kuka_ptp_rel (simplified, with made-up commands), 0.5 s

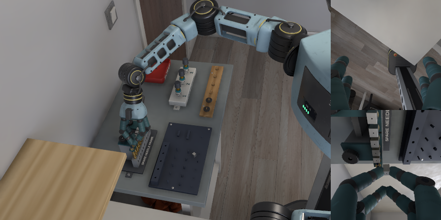R joints 94 64 -107 85 -69 57 47, 559 -313 140, 24 37 -90, -83 56 1, 3, tips 18 -9 130, 19 11 131, -19 5 130, -19 -4 130. L joints 151 46 -147 109 -56 75 -52, 443 260 285, 0 0 -100, 0 -100 0, 112, tips 19 66 131, 19 -66 131, -19 -66 131, -19 66 131. Torso joints 778. Base. Camera 628 460 1072, -16 -66 -73, -93 35 -11

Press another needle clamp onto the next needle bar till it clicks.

R: PTP_REL {A1 -0.46, A2 -1.50, A3 0.23, A4 -2.16, A5 0.45, A6 -0.09, A7 -0.27}
R: GRIP(0.0)
L: PTP_REL {A1 -0.04, A2 -0.01, A3 -0.01, A4 -0.05, A5 0.00, A6 -0.01, A7 -0.04}
